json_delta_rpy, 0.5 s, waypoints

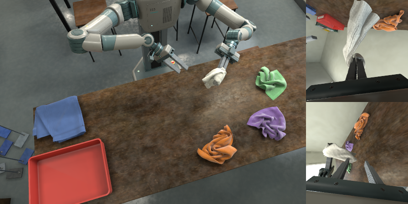R 574 -9 275, 53 63 -57, -37 -44 -82, 60. L 701 146 334, 76 -64 -11, 54 71 -45, 4. Base. Camera 1141 -300 1238, -40 7 -91, 27 96 -4

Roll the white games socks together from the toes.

{"right": {"position": {"x": 0.3, "y": 0.3, "z": 0.1}, "rotation": {"roll": 0.0, "pitch": 0.0, "yaw": 0.1}}, "left": {"position": {"x": 0.3, "y": 0.1, "z": -0.2}, "rotation": {"roll": -0.1, "pitch": 0.1, "yaw": 0.0}, "grip": 0.00}, "base": {"forward": -0.1, "left": 0.0, "turn_left": 0.0}}
